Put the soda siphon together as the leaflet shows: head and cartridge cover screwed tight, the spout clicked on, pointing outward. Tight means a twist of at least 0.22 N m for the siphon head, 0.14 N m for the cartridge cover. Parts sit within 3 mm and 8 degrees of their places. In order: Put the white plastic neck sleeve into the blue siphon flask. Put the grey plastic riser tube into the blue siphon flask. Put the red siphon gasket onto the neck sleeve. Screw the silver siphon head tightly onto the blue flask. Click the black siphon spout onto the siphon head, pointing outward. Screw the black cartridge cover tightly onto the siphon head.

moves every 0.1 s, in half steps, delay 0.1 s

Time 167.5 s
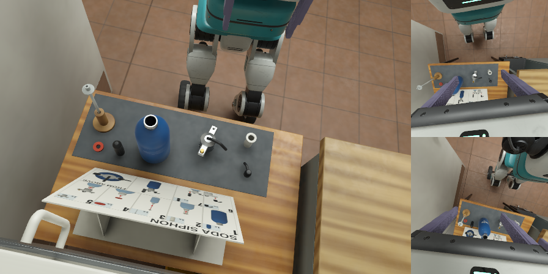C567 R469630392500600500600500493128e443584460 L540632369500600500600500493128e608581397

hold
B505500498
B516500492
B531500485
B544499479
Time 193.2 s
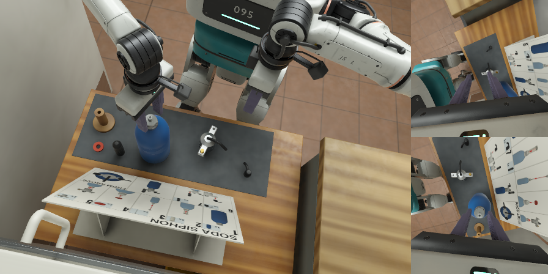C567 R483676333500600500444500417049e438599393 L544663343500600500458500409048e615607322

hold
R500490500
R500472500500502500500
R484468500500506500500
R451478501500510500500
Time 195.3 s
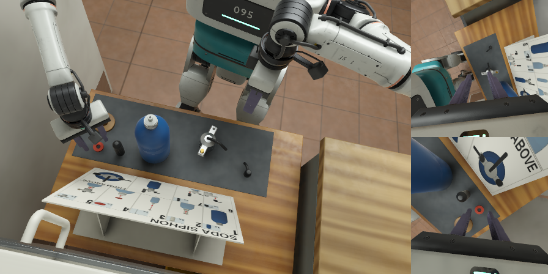C567 R440721333500600501415501447049e420628400 L544663343500600500458500409048e615607322

hold
hold
hold
hold
R502516499
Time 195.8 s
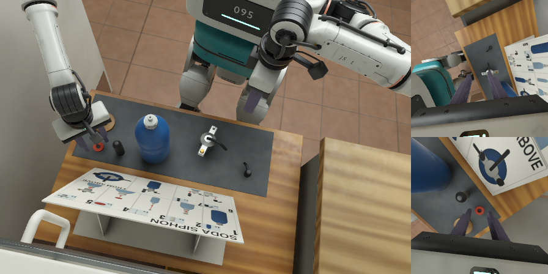C567 R440722333500600500415500447049e420628401 L544663343500600500458500409048e615607322

R502530499
R500532500
R500526500
R500516500
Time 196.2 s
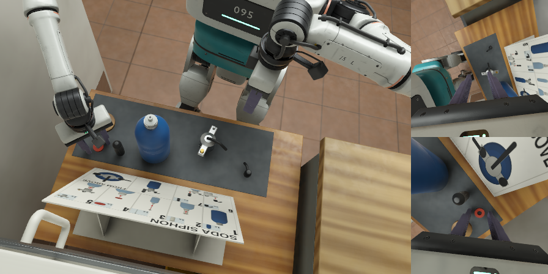C567 R440728333500600500415500447049e420630399 L544663343500600500458500409048e615607322

hold
hold
hold
R500498500500500500478
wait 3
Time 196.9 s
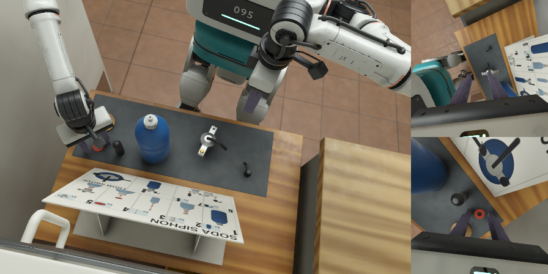C567 R440729333500600500415500447049e420631399 L544663343500600500458500409048e615607322

hold
hold
hold
hold
R500492500
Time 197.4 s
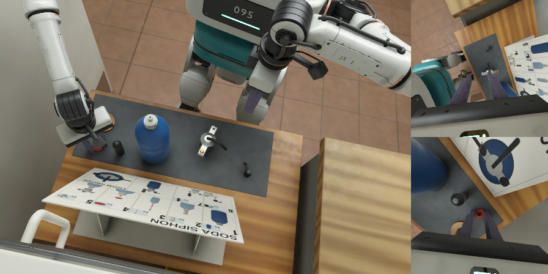C567 R440729333500600500415500447028e420631399 L544663343500600500458500409048e615607322

R500476500
R500454500
R500432500
R502414499e504458514
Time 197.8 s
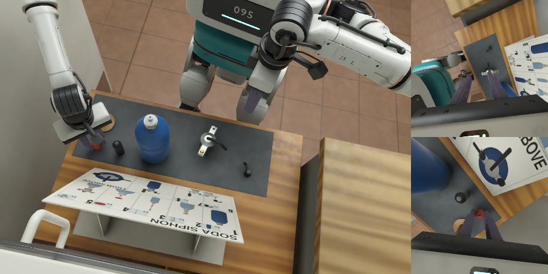C567 R440722333500600500415500447028e420629400 L544663343500600500458500409048e615607322

R504404499
R511402501
R521404501
R535408499
